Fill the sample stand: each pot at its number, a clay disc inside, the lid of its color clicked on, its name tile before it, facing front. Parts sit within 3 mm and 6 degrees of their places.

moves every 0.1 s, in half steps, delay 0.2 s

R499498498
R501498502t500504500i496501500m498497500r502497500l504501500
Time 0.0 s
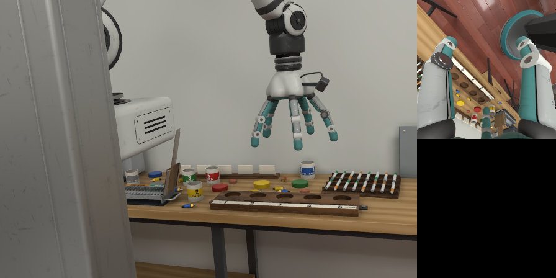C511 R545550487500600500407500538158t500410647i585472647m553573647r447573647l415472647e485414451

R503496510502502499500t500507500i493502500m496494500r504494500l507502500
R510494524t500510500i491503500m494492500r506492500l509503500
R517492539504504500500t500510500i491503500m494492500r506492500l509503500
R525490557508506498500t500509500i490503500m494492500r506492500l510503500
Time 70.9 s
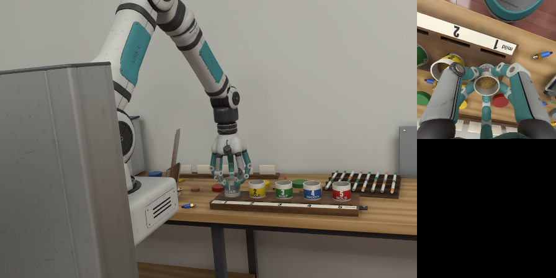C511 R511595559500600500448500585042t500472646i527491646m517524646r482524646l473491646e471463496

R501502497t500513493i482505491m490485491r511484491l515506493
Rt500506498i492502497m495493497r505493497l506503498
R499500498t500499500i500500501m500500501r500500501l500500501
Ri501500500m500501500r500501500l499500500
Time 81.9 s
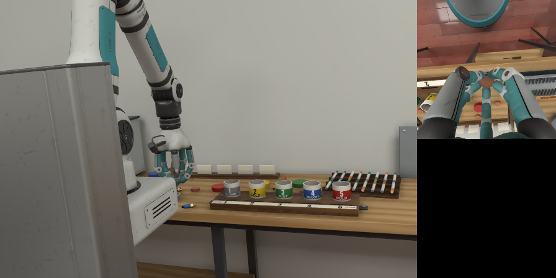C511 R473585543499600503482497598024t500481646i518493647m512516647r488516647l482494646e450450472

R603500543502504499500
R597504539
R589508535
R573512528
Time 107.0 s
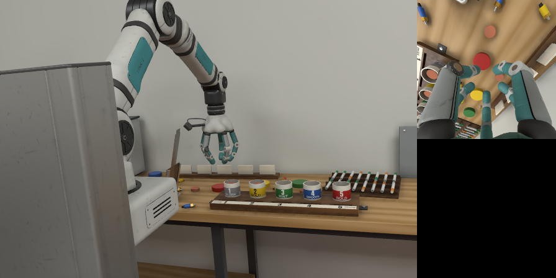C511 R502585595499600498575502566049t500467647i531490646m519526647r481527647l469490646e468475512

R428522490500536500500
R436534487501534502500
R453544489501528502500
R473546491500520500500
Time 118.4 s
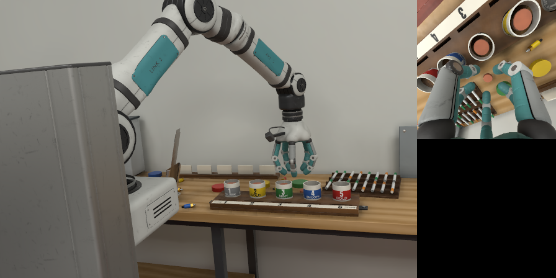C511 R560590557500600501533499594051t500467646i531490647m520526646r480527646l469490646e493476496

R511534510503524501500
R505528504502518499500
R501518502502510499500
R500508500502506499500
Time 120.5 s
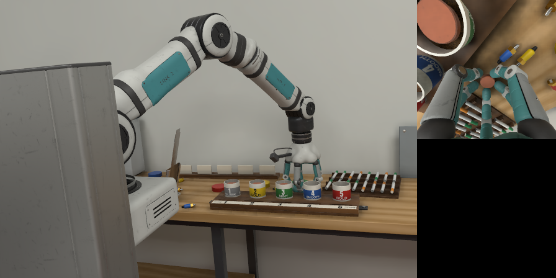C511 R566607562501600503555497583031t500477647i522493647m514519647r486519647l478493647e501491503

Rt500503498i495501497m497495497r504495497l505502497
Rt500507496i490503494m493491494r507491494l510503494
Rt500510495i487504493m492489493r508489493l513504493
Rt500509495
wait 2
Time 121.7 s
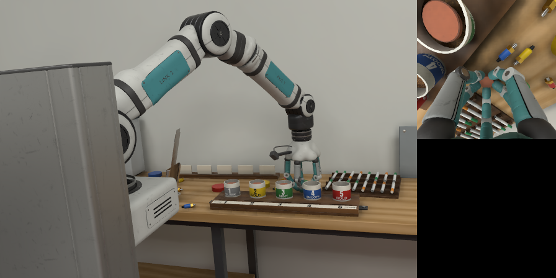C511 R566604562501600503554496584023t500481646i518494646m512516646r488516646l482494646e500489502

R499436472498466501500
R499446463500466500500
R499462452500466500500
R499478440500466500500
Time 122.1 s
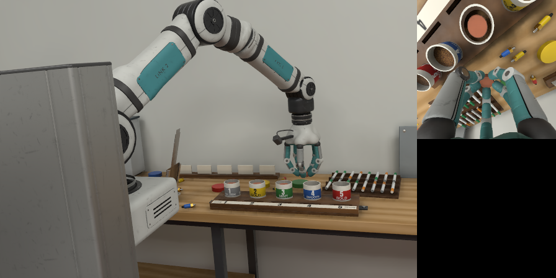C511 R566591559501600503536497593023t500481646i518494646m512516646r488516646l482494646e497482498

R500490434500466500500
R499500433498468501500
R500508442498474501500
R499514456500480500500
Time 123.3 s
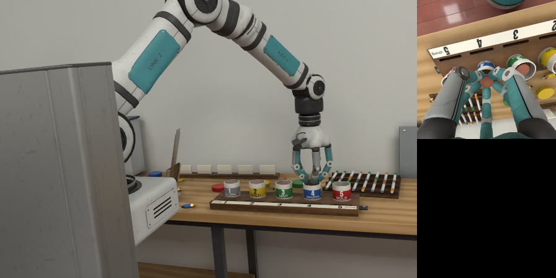C511 R566590537500600503496497600023t500481646i518494646m512516646r488516646l482494646e495473487

R499504498
R499506498
R499504498500498500500
R499502498
Rt500506497i491503495m494492495r506492495l509503495
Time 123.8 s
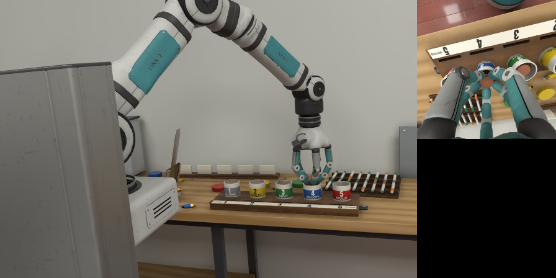C511 R566591537500600503496497600023t500481646i518494646m512516646r488516646l482494646e496473487

Rt500502499i497501498m498497498r502497498l503501498
Rt500499500i501500500m500501500r500501500l499500500
hold
Rt500499500m500501500r500501500
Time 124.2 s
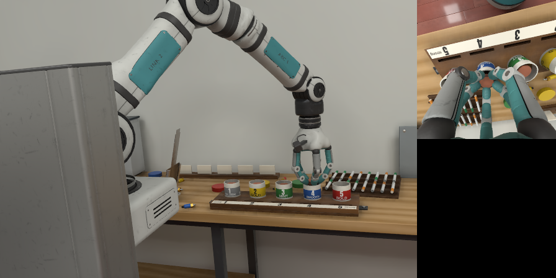C511 R566592537500600503495497600024t500480646i519494646m512516646r488516646l481494646e496473488

Rt500499500i501500500m501500500r499501500l499500500
Rt500497500i503499500m502502500r498502500l497499500
Rt500493500i506498500m504504500r496504500l494498500
Rt500492500i505498500m504505500r497504500l495498500
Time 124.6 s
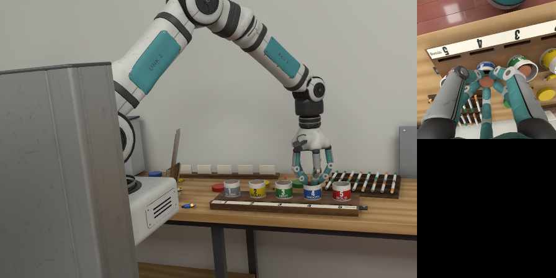C511 R566592537500600503495497600027t500479646i520494647m513518647r487518647l480494647e496473488

Rt500493500m502503500
Rt500498500l497499500
R499492498t500497500i504499500m502503500r498504500l494498500
R499486498t500497501i505498500m503504500r497504500l492497501
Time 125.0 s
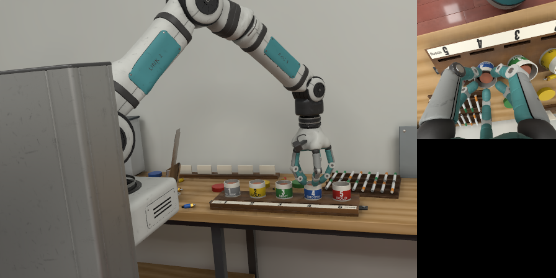C511 R566592537500600503495497600039t500472646i525492646m516522647r484522647l475492646e496473488

R499486498l495498500
R499490498l499499500
R499492498
hold
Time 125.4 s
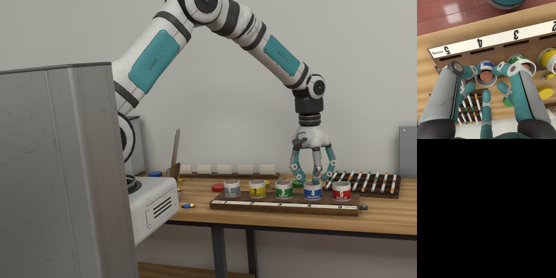C511 R566590537500600503495497600047t500468647i530490646m518525647r482525647l469490647e495473487

hold
hold
R495494503t500499500i501500500m500501500r499501500l499500500
R489490509500502500500
R479488522500504500500
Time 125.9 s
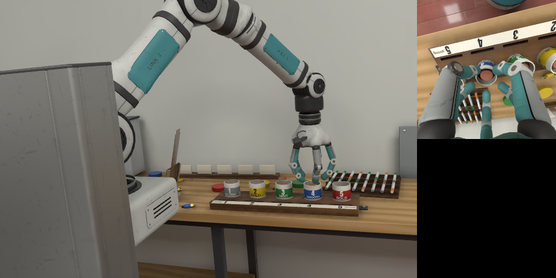C511 R566589537500600503495497600048t500468647i531490647m519526647r481526647l470490646e495472487

R468488536500506500500
R455490553500508500500
R445492564500510500500
R437494573500512500500
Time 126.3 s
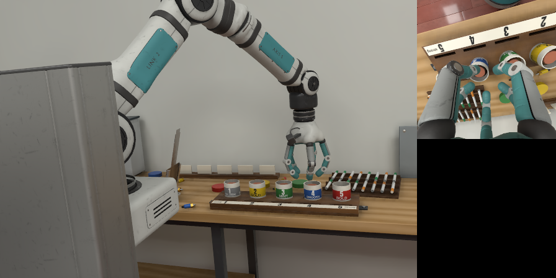C511 R562587542500600503497497600050t500467647i531490647m519527647r480527647l469490646e493471489

R433496578500514500500
R432498581498514501500
R432498581498514501500
R432498581500516500500
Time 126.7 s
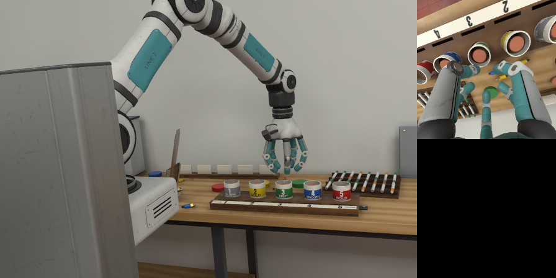C511 R550586558500600502506498600050t500467647i531490647m519527647r480527647l469490646e487471495

R432496581500516500500
R432498581501516502500
R432500581501516502500
R432506581500514500500
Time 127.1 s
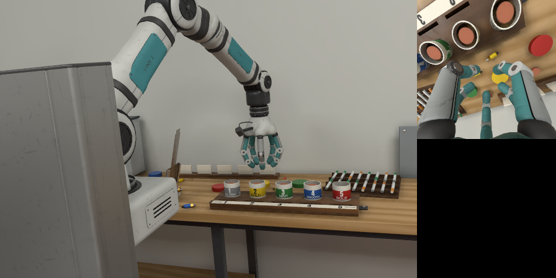C511 R535586576500600501518499598050t500467647i531490647m519527647r480527647l469490646e482474503

R434512580500514500500
R439522572500512500500
R449530562500510500500
R463536543501508502500
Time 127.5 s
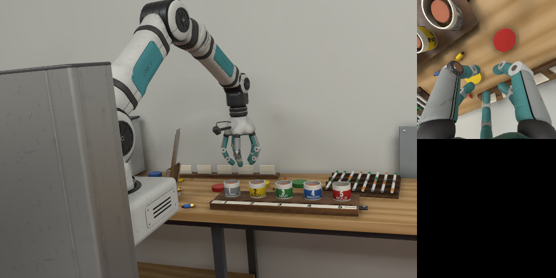C511 R520588594500600500529500596050t500467647i531490647m519527647r480527647l469490646e477480513

R476536526503506501500
R490530511502504499500
R495522503
R500512500501502502500
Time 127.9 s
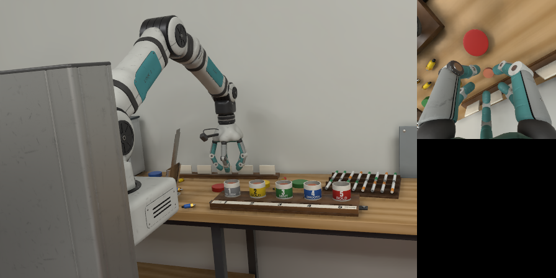C511 R512596604500600500535500594050t500467647i531490647m519527647r480527647l469490646e474488520

R501504497
hold
R501498497
hold
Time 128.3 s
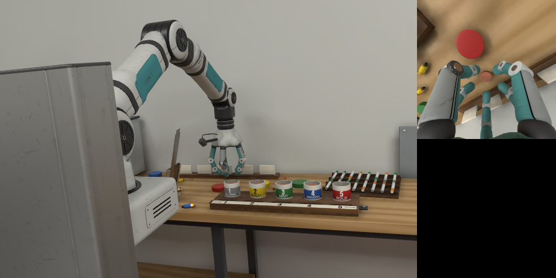C511 R511599605500600500537500593050t500467647i531490647m519527647r480527647l469490646e474490522

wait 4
R502498496
hold
hold
hold
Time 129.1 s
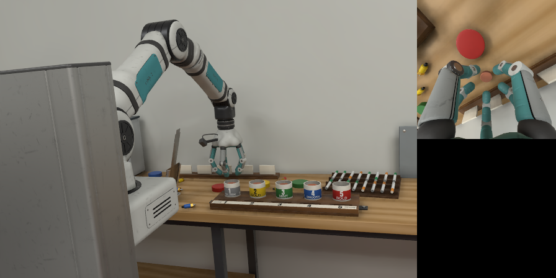C511 R511599605500600500537500593050t500467647i531490647m519527647r480527647l469490646e474490522

R504504500t500504500i497501500m498497500r502497500l503501500
R508512502t500505500i495501500m497496500r503496500l504501500
R512526504
R512534504499498498500t500504498i495502498m497495498r503496498l505502498
R507530500t500501500i499501500m500499500r501499500l502501500
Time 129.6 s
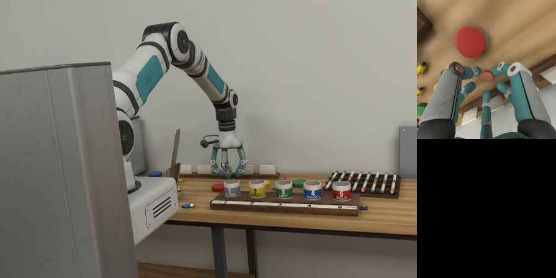C511 R512601606500600500537500593043t500471647i528491647m517524647r482524647l471490646e475491522

R503520498
R501508497t500499501
R501502497
hold
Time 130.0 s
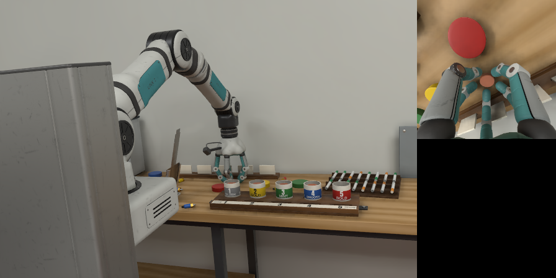C511 R514607606500600499536500593040t500473647i527492646m516522647r484523647l474491646e476496524

Rt500502500i498500500m499499500r501498500l501500500
Rt500506500i495501500m497496500r503496500l504501500
Rt500509500i492502500m495493500r505493500l508503500
R501500497t500506500i490503500m493491500r506491500l510503500
Rt500506500i495502500m497496500r503495500l505502500
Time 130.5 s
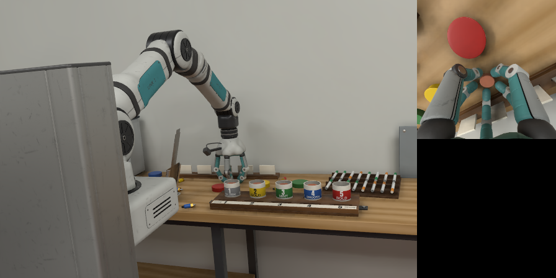C511 R514607606500600500536500593034t500476647i524492647m515520647r485520647l476492647e476496524

Rt500501500i500500499m500500499l505502500
Rt500505498i495502497m497495497r504496497l504502498
Rt500508496i489504495m493490495r507492495l509503495
Rt500511494i485505492m490486492r509488492l512504492
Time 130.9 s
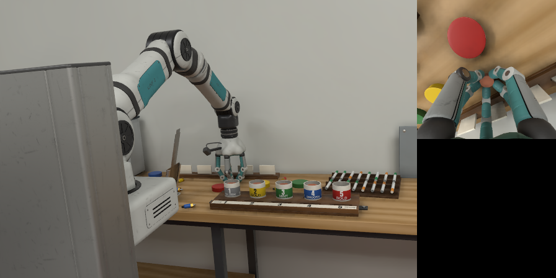C511 R514607606500600500536500593026t500480648i521493647m513518647r488516648l481494647e476496524

hold
Rm491488492
hold
hold
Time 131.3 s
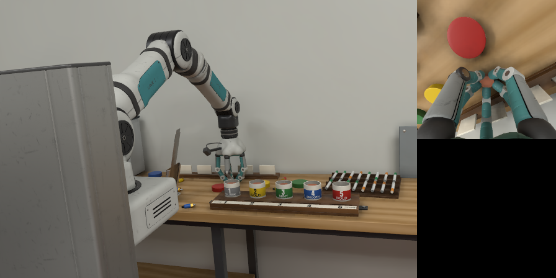C511 R514607606500600500536500593023t500481647i519494646m512516647r489515647l482494646e476496525

hold
R501492497
R501482497
R502462496
R506446491500498500500
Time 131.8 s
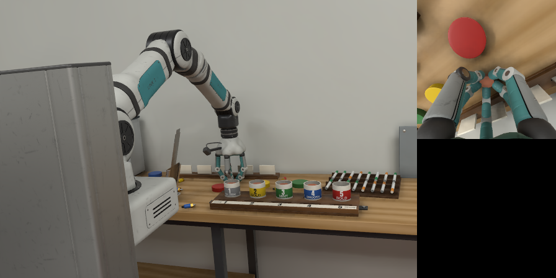C511 R514607606500600500536500593023t500481647i519494646m512516647r489515647l482494646e476496524

R516438481500494500500
R530438468501494502500
R544446452501492502500
R555454441500490500500
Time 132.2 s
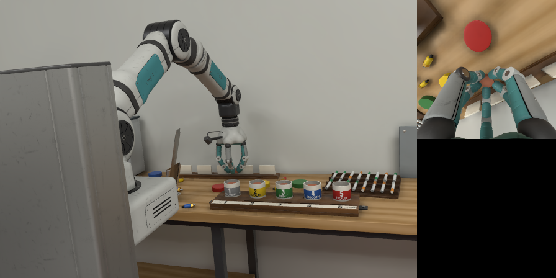C511 R516596604500600500533500594023t500481647i519494646m512516647r489515647l482494646e476490521

R564466428500490500500
R571476421500490500500
R574486418500488500500
R577494418500486500500
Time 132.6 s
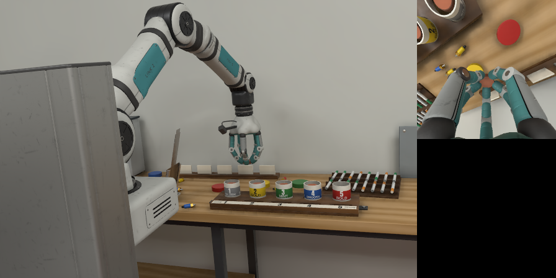C511 R529587590500600501527499596023t500481647i519494646m512516647r489515647l482494646e479481513

R577498418497486499500i487505493m493487493l511503494
R576498416497488499500
R574498418500488500500
R574498418500486500500
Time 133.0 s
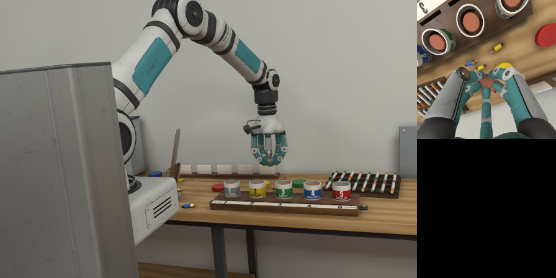C511 R545586573500600500517500599023t500481647i519494646m512516647r489515647l482494646e486477504

R574498418500486500500
R574498418499488498500
R576500416499488498500
R575502419500488500500
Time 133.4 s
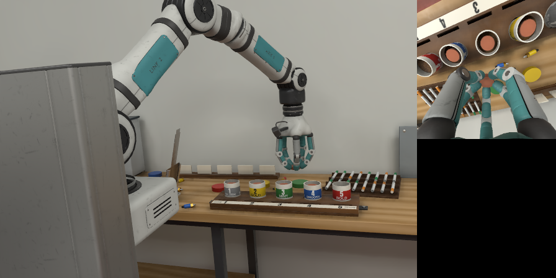C511 R561586555499600500507500600023t500481647i519494646m512516647r489515647l482494646e492476496

R570504422500490500500
R562504429499492498500
R552506443499494498500
R541508456500494500500
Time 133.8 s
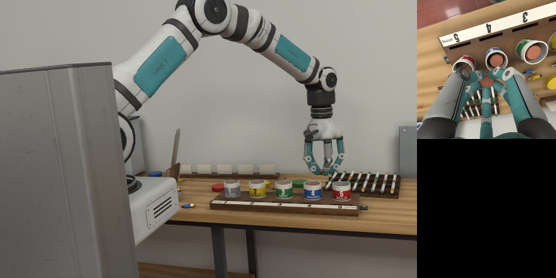C511 R577587538499600500499500600023t500481647i519494646m512516647r489515647l482494646e500478490

R523512472
R510512485
R501510495499500498500
hold
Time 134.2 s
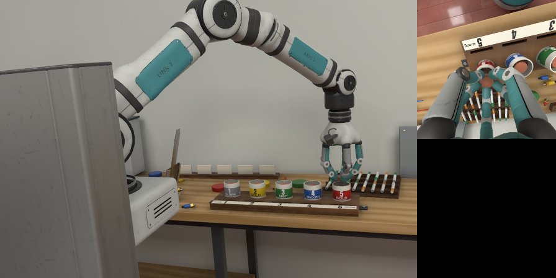C511 R585589530499600500496500600023t500481647i519494646m512516647r489515647l482494646e505481486

R497500499
hold
Ri487504494r510489492
hold
hold
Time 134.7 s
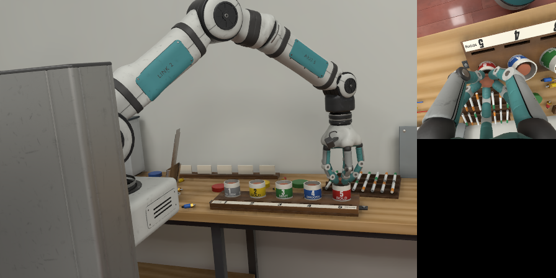C511 R585591530500600500495500600023t500481647i519494646m512516647r489515647l482494646e506482486

hold
R496496500
hold
R496498500
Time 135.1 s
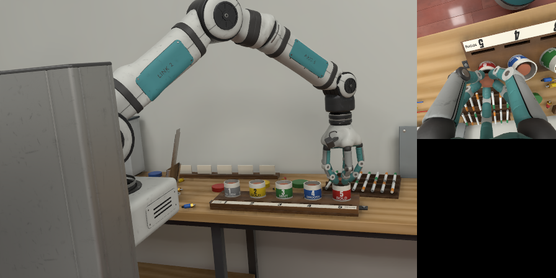C511 R585591530500600500495500600023t500481647i519493647m512516647r489515647l483494646e506482486

Ri486506493m491488492r508489493l510503495
hold
hold
R499500498
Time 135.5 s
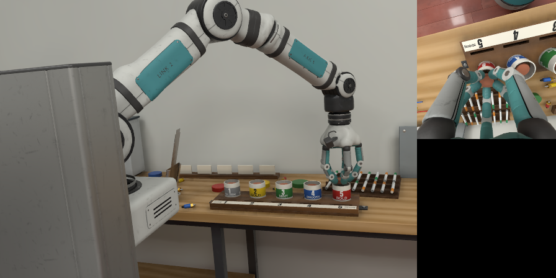C511 R585591530500600500495500600023t500481647i519493647m512516647r489515647l483494646e505482486

R499502498502500499500
R499504498
R498504497
hold
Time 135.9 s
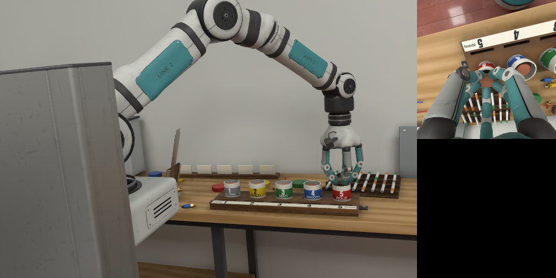C511 R585591530500600500495500600023t500481647i519494647m512516647r489515647l482494646e505482486

R497500499t500508496i490504495m494490495r507492495l508502496
Rt500502499i497501499m498497499r502497499l503501499
Rt500499500i501500500m501500500r499500500l499500500
hold
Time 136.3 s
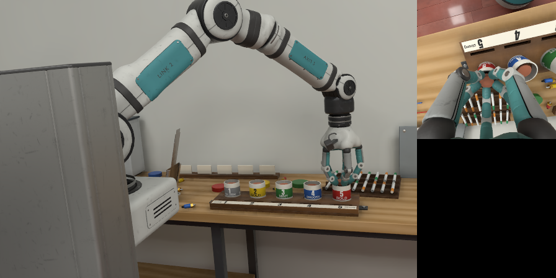C511 R585592530500600500496500600023t500481647i519494647m512516647r489515647l482494646e506482486

Rt500499500m500500499r500500499
Rt500498500i501500499m500501499r500501499l499499499
Rt500496500i503499499m502502499r499502499l497499499
Rt500492500i507498500m504505500r496506500l493497500
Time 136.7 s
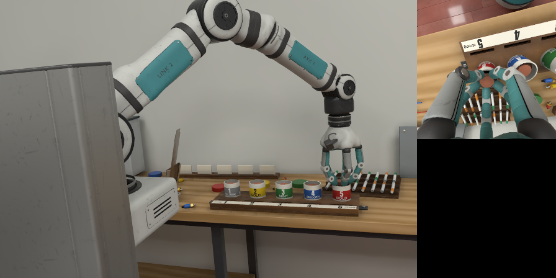C511 R585592530500600500495500600026t500480647i521493647m513518647r487517647l481494646e506482486

Rt500491500i506498500m505506500r496505500l494498501
Rt500495500m503504500l496499501
Rt500499500i504498500m502503500r498503500
R499492498t500498500i507497500m502503500r497504500l496499500
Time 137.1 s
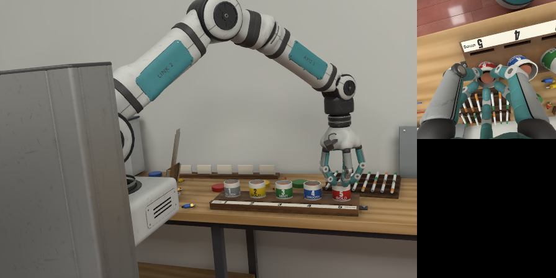C511 R585592530500600500495500600037t500473647i524492646m515521646r485520646l476492646e506482486

R499486498t500497500i508497501l495498500
R499484498i503499500
R497488499
hold
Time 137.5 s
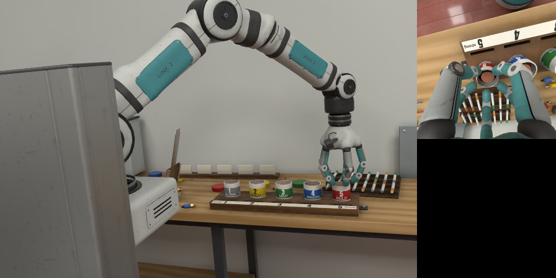C511 R585591530500600500495500600045t500470646i531490646m518525646r482525646l472491646e505482486

Ri499501500
hold
hold
R496496505t500496500i503499500m502503500r498503500l496499500
R492494514t500492500i506498500m504506500r496506500l493498500
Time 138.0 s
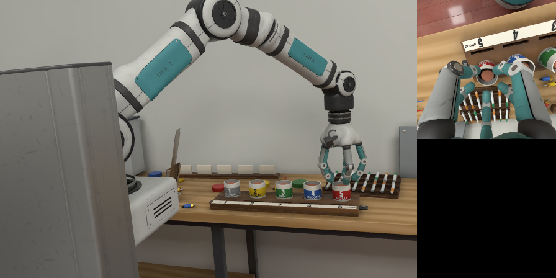C511 R585590530500600500495500600048t500468646i531490646m519526646r481526646l470490646e505481486

R485494530t500490500i509497500m506509500r494508500l490497500
R480494545500502500500t500489500i510496500m507509500r493509500l490497500
R472494562500504500500t500493500i508497500
R467494576500504500500m503504500r497504500
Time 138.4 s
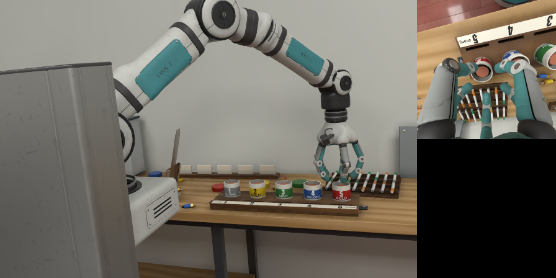C511 R583589535500600500496500600064t500459647i537488646m523532646r477532646l462488646e504481487

R461492589500506500500l498499500
R458492596500506500500
R458496596500506500500
R459502595500506500500
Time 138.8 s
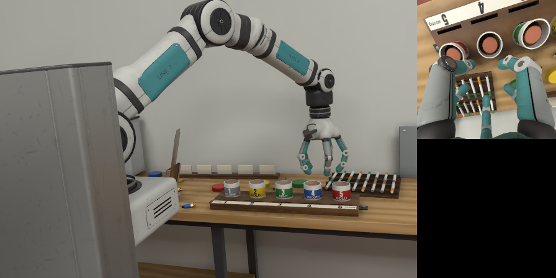C511 R576588552500600500500500600076t500454647i544486646m527537647r473537647l457486646e502484495

R463512588503506501500
R467522576503504501500
R477532554
R484536535500502500500
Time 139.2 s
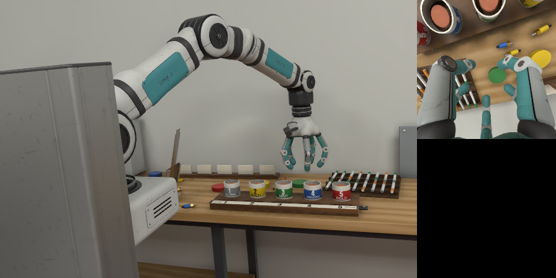C511 R568590572500600500504500600076t500454647i544486646m527537647r473537647l457486646e499491505

R492530517
R496520505502502499500
R497510499
R499504498
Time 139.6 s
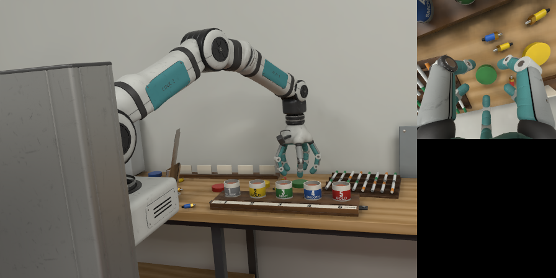C511 R565597579500600500505500600076t500454647i544486646m527537647r473537647l457486646e499498510

hold
hold
hold
hold
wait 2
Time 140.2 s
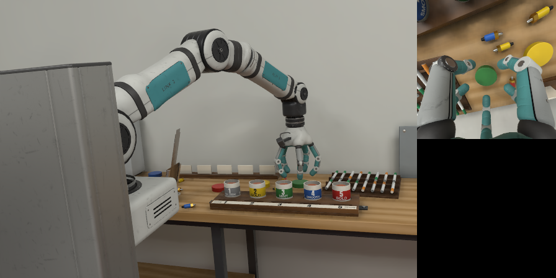C511 R565598580500600500506500600076t500454647i544486646m527537647r473537647l457486646e499498510

R500498496
hold
R499498498
hold
Rt500502500i499501500m499499500r501499500l501501500
R500502500t500505500i496502500m497496500r503496500l504502500
R504508502
R506516506t500501500i498500500m499498500r501498500l502500500
